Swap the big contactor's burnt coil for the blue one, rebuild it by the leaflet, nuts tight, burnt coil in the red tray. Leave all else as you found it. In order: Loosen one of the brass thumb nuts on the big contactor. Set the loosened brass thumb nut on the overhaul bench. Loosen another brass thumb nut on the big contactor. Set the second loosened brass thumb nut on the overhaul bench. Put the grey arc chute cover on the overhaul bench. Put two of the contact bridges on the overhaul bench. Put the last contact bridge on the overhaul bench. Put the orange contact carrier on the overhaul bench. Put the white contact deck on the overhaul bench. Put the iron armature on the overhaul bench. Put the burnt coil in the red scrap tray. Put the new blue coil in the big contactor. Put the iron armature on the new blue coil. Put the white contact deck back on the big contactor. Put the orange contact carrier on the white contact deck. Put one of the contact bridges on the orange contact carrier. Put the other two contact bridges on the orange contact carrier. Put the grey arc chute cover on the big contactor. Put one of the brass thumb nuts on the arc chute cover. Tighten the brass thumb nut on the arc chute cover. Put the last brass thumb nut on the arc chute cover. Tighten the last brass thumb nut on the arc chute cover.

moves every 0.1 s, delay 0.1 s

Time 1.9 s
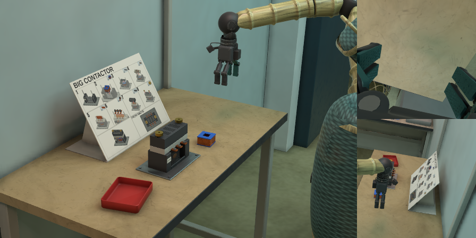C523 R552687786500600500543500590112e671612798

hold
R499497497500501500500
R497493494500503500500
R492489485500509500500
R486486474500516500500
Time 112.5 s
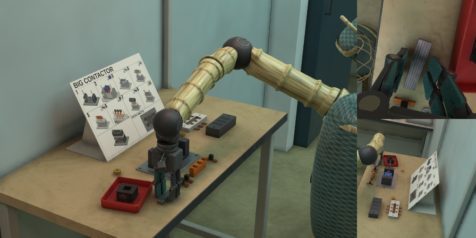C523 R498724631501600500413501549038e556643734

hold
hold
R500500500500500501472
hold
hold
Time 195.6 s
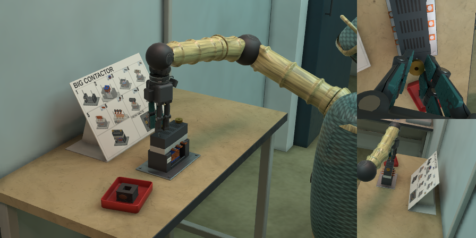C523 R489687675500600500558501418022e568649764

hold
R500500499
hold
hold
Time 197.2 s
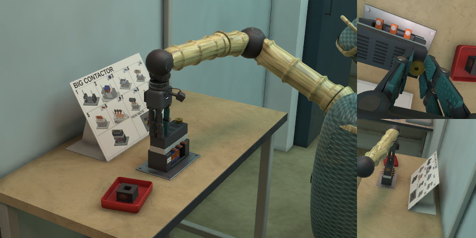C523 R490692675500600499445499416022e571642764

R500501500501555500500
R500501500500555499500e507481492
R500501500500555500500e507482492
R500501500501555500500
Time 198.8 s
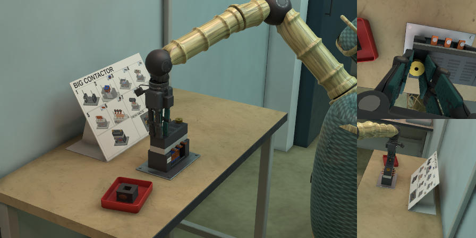C523 R489692675500600500577500564022e588601736

R500500500501558500500e511478464
R500500500501557500500
R500500500501557500500e510481460
R500500500501557499500
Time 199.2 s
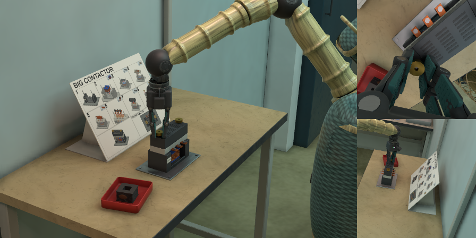C523 R489692675500600499599500483022e593592721

R500500500501557499500e509485455
R500500500501557500500
R500500500501555500500e508490455
R500500500501536500500
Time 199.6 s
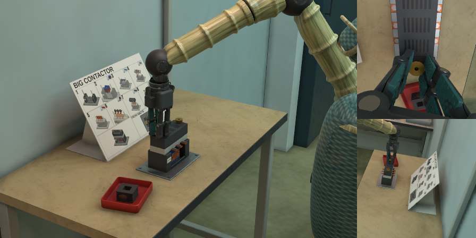C523 R489692675500600499561499421022e596587707

R500500500501514500500
hold
hold
R500500500501500500515
hold
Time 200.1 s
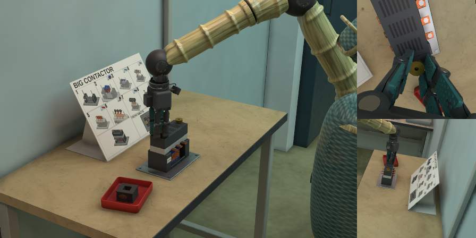C523 R489692675500600499542500409022e598586699

hold
hold
R500500500500489500500
R500500500500466500500e494505528
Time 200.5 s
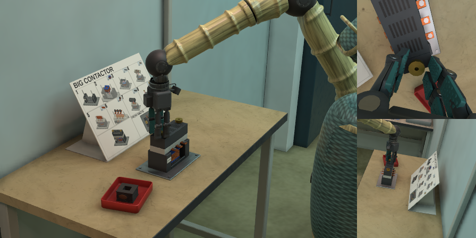C523 R489692675500600500542500409037e598586699

R500500501500449500500
R500500501500443500500e490513546
R500500499500442500500
R500500499500442500500e488518543
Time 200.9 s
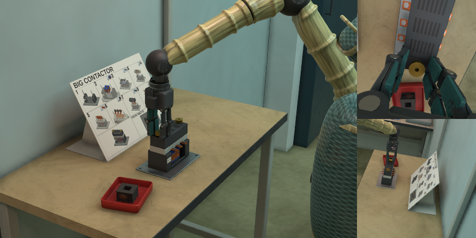C523 R489692675500600500593500464037e594591718

R500500500500442499500
R500500501500443499500e488522537
R500500500500443500500
R500500499499442500500e488524534
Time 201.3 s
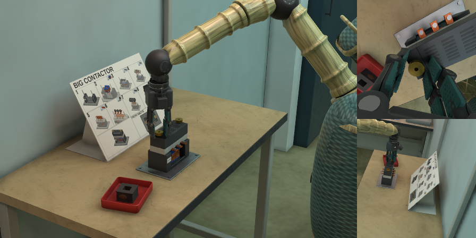C523 R489692675500600501593500538037e590597731

R500500499500442500500
R500501500500442500500e488526528
R500500499500443500500
R500500500500443500500e488527524
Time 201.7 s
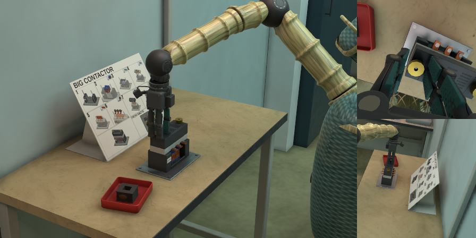C523 R489692675500600500531500595037e585608744

R500500500500443499500
R500501500500444499500e489525519
R500500499500445500500
R501500499500445500500e490524515
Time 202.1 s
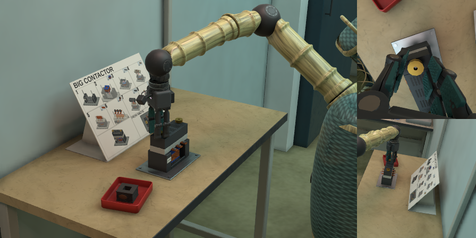C523 R489692675500600500440500580037e579621755

R501500500500445500500
R500501500500445500500e491524512
R500500499500445500500
R500500499500447500500e491522509
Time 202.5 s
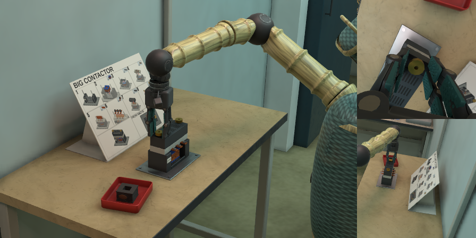C523 R490692675500600500402500520037e576628759

R500500500500450500500
R500501500500467500500
R500500500500487500474
hold
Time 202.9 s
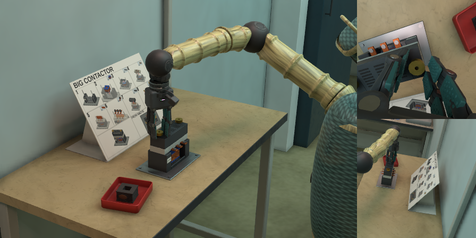C523 R489692675500600500411500454037e573636762

hold
hold
R500500500500503500500
R500500500500520500500e502495498
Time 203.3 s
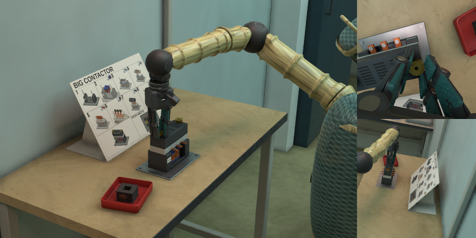C523 R489692675500600500412500452021e573635762

R500500500500540500500e505488495
R500500500500551500500e507482492
R500500500500555500500e508479491
R500500500501555500500
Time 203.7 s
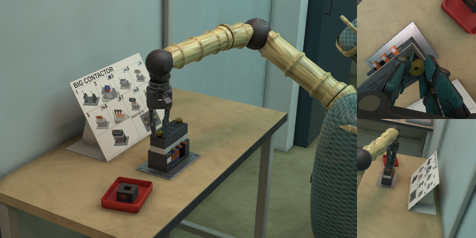C523 R489692675500600499400500500021e575631760

R500500500501555500500e508477487
R500500500501555500500
R500500500500555500500e509477484
R500500500500556500500e509477483
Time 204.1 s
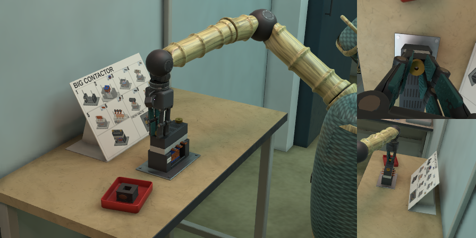C523 R490692675500600500432500573021e579621755

R500500500501557499500
R500500500501557499500e509475478
R500500500501558500500
R500500500501558500500e511476474
